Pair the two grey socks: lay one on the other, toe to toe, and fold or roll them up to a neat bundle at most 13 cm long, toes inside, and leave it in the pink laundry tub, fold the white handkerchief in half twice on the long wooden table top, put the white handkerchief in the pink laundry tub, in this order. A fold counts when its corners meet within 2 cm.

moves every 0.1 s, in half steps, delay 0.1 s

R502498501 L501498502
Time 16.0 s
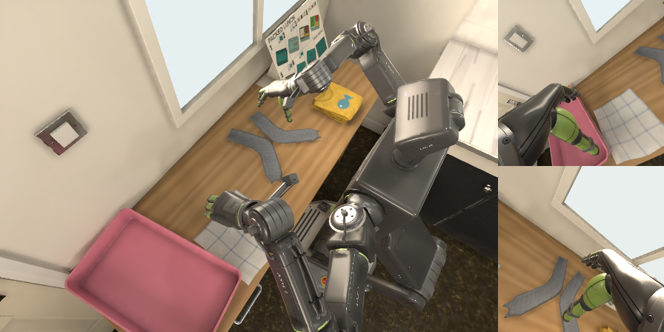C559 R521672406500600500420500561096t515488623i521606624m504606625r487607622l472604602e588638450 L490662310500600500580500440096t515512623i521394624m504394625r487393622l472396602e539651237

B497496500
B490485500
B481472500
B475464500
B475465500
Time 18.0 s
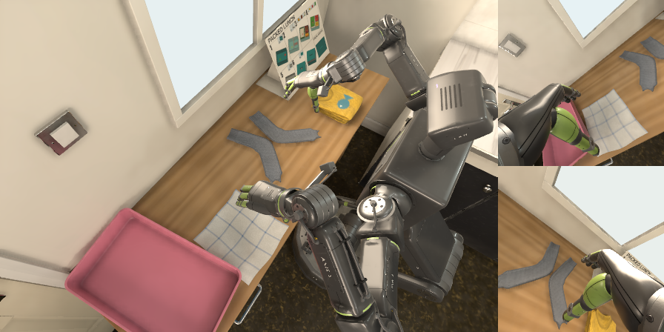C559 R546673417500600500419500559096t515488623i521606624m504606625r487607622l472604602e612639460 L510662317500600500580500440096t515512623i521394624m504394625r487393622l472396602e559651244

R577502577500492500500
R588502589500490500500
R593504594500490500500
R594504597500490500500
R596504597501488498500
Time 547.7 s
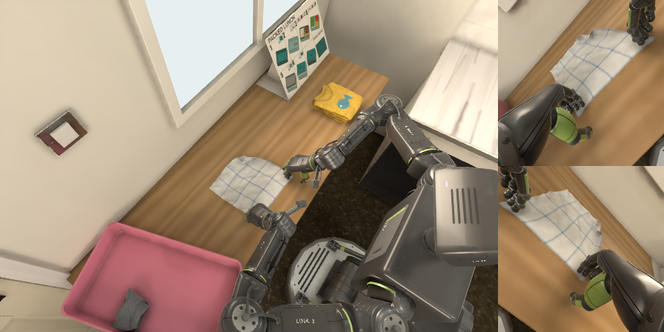C559 R546738376508600496411509546042t515518624i521575626m504575625r487575621l472578609e622685417 L512739331506600494563492423042t515482624i521425625m504425625r488424622l472422609e495658251

R479450508504502507500i500500499
R457452519509504513500m501500500
R436466527511506518500
R426484530515508521500i500501500e465496492
R424492532516510523500 L501502496
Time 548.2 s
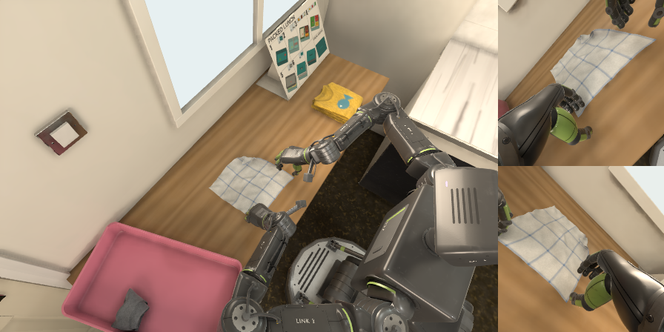C559 R534728381497600502413496549042t515518624i521574625m504576625r487575621l472578609e618682416 L511739331506600494563492423041t515482624i521425625m504425625r488424622l472422609e495658251

R422492531515510525500
R421494533515510525500
R423494534515510525500
R426496532515508525500e461512482
R431504530514508523500 Lm500499501
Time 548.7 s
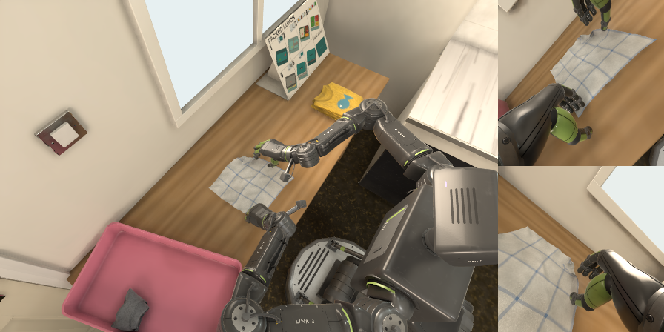C559 R512727391476595518422470554042t515518624i521575625m504576625r487575621l472578609e608685412 L511739331506600494563492423041t515482624i521425625m504425625r488424622l472422609e495658251

R448520520509506517500 Li501499500
R469540512507504511500
R486540506
R495532503
R495518515
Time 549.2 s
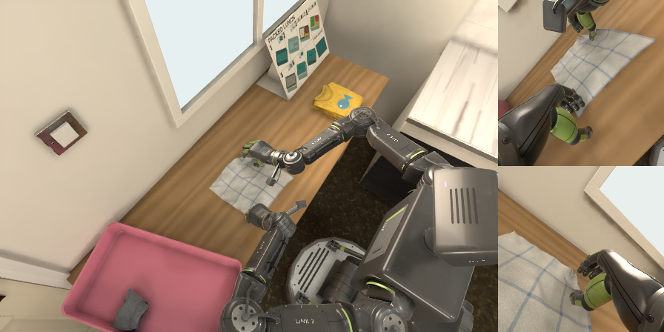C559 R501734395467591525427458555042t515519624i521575625m504576625r487575621l472578609e601691408 L511739331506600494563492423042t515482624i521425625m504425625r488424622l472422609e495658250

R491506529 Lm500498500
R489498538
R489498538e503492503 Li499500500
R489498538e501490502 Lm500499501
R489498538e503492503
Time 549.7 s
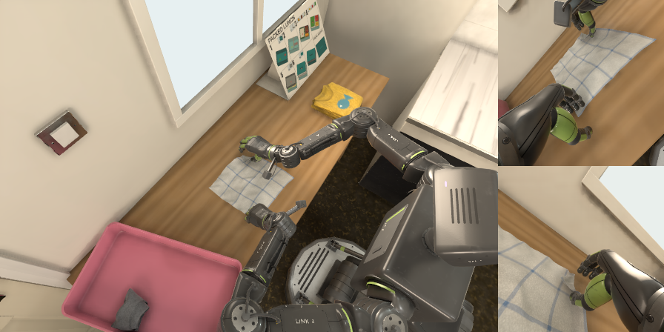C559 R498736404467591525427458555042t515519624i521575625m504576625r487575621l472578609e602692408 L511739331506600494563492423042t515482624i521425625m504424625r488424622l472422609e495658250

R489496538
R487496538 Li500500501
R487496538
R487498538
R487498538
